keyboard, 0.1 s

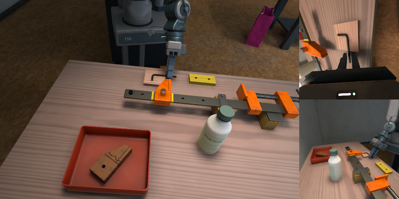R 102 453 541, -4 86 -51, 8 51 86, 14. Camera 475, 4 74 67, 100 -5 0

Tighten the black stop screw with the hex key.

> f1
